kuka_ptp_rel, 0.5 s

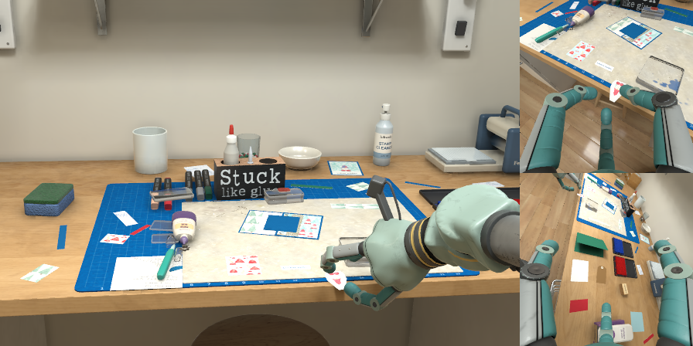R joints 38 46 -60 129 -138 49 -106, 408 -18 231, 30 81 -51, 95 -32 5, 142, tips 0 -82 147, 71 41 147, -71 41 147. L joints -36 36 13 107 161 39 -10, 324 555 40, 71 41 -57, 68 -61 41, 37, tips 0 31 146, 21 -12 145, -21 -12 145. Torso joints 437. Camera -441 781 446, 94 -12 -32, -12 -99 2

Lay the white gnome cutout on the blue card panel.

L: PTP_REL {A1 1.28, A2 -0.59, A3 -0.84, A4 -1.72, A5 -0.32, A6 -0.93, A7 0.13}
L: GRIP(27.9)
L: SET_thumb({thumb_x 0.0, thumb_y -6.5, thumb_z 0.8})
L: SET_index({index_x -0.6, index_y 1.1, index_z 1.9})
L: SET_middle({middle_x 1.4, middle_y 0.2, middle_z 1.9})
